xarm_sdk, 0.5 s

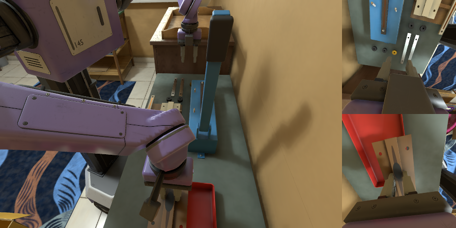R 531 -286 99, -1 0 -100, -96 -28 1, 23. L 380 269 166, 0 0 -100, -96 -30 0, 42. Base. Camera 624 -451 524, -32 67 -67, 92 40 -4
right.set_servo_cartesian([531.3, -286.4, 98.9, 179.6, 0.4, -73.8])
right.set_gripper_position(212)
left.set_servo_cartesian([379.9, 268.7, 166.3, -179.8, -0.1, -72.8])
left.set_gripper_position(380)
base.move(0.0, 0.0, 0.0)

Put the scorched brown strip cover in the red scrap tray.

right.set_servo_cartesian([609.8, -355.7, 80.4, 179.9, 0.1, -73.9])
right.set_gripper_position(135)
left.set_servo_cartesian([379.9, 269.0, 166.3, -179.8, -0.1, -72.8])
